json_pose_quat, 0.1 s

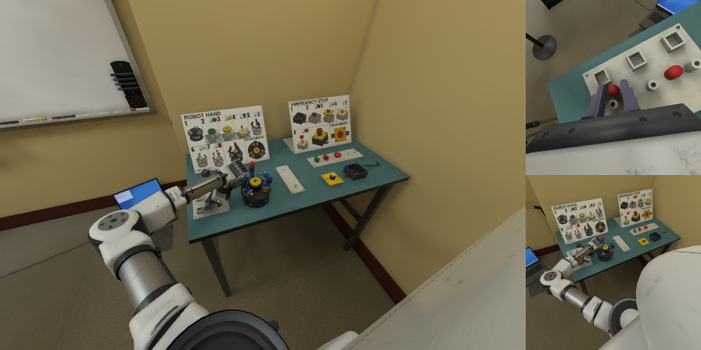R 782 -35 876, 23 59 -77, 93 -38 -1, 27. Base. Head -26 41. Camera 246 -37 1455, 68 -33 -65, -44 -90 0
{"arm": {"position": [0.782, -0.035, 0.876], "rotation": [0.191, -0.783, -0.523, -0.277], "gripper": 0.027}, "base": [0.000, 0.000, 0.000], "head": [-0.451, 0.711]}

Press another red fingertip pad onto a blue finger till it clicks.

{"head": [-0.448, 0.712]}
